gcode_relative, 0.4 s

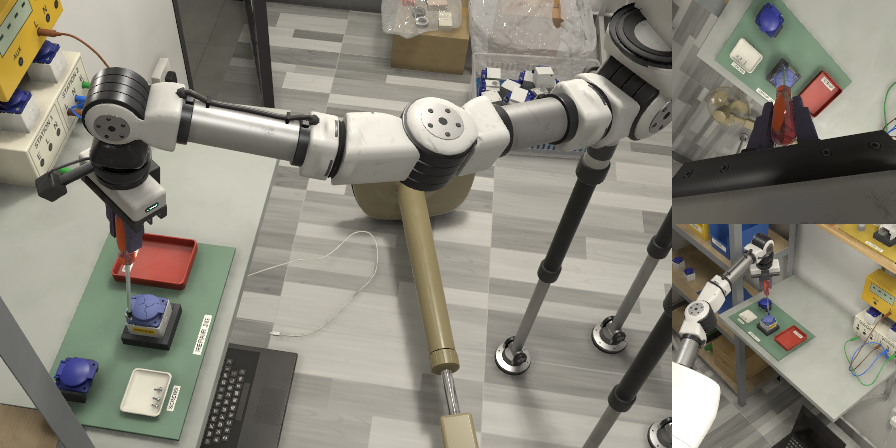R 966 1 257, 16 -1 -99, 48 -87 9, 22. Base. Camera 883 662 1066, -18 -59 -79, -96 29 0

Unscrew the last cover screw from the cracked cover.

G91 G1 X2.1 Y0.0 Z-8.6 A-2.8 B0.8 C16.6 S0.0
